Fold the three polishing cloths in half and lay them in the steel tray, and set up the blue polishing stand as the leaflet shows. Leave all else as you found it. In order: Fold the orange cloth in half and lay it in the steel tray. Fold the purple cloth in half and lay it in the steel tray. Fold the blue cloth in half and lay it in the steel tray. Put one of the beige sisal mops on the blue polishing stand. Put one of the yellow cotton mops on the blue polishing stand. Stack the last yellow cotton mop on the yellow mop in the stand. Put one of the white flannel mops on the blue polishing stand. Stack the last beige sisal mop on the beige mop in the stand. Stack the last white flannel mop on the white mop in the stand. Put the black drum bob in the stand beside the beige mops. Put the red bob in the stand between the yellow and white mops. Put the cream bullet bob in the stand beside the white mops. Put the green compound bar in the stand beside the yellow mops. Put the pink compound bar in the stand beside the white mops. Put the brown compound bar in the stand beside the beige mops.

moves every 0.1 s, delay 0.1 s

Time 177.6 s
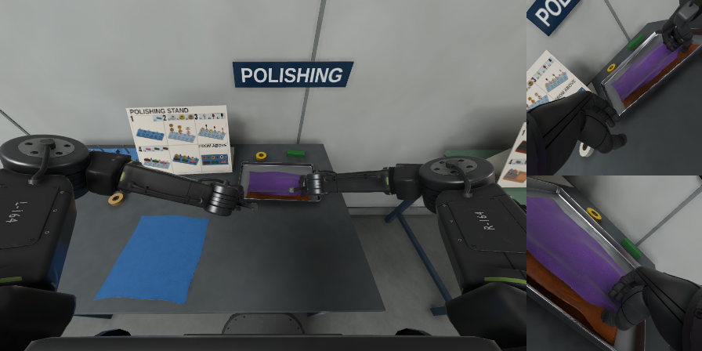C548 R538654362500600502503498600024t513521604i517557605m503559605r489553602l477554592e587567300 L476633331501600500497500400020t513477604i518444605m504444605r489444602l477442592e407556299 E500548

R500500503t500489500i500512500m500510500r500514500l499514500
R501500503t500491500i500510500m500510500r500510500l501511499
Rm500508500r500508500
hold
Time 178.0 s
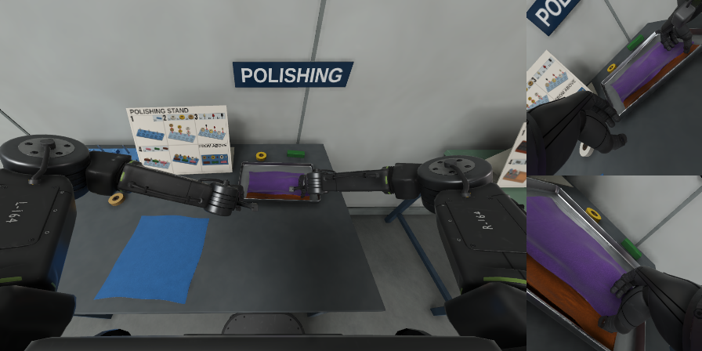C548 R538654363500600501503499600043t513511604i517567605m503567605r489566602l476568592e587567300 L476633331501600500497500400020t513477604i518444605m504444605r489444602l477442592e407556299 E500548

R500500500m500504501l500501500
Ri501500500
hold
hold
Rm501501501
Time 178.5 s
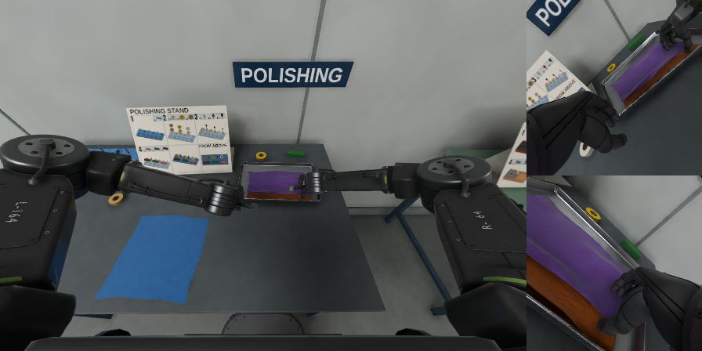C548 R538654363500600502503498600048t512509605i518569605m504570605r489570603l477571592e586567300 L476633332501600500497500400020t513477604i518444605m504444605r489444602l477442592e407556299 E500548

hold
R500498499i499500500
R499494499m500501500
R499489500
R499483501t500501500m500499500
R499478501e502485501
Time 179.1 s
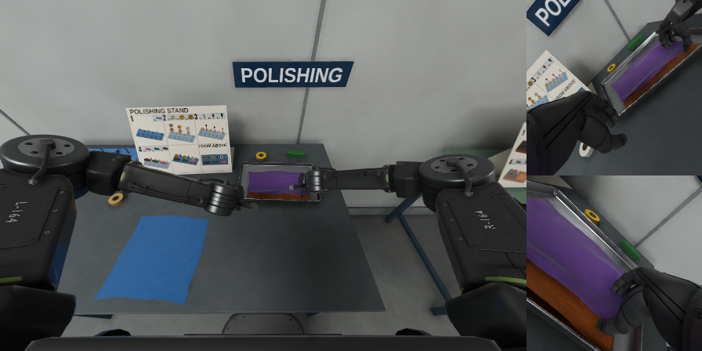C548 R538652363500600502503498600049t512509605i517569605m504571605r489570603l477571592e587566300 L476633331501600500497500400020t513477604i518444605m504444605r489444602l477442592e407556299 E500548

R498475501m500498500e502484501
R498477501e501485501
R499482501e499489502
R499487501e499492501
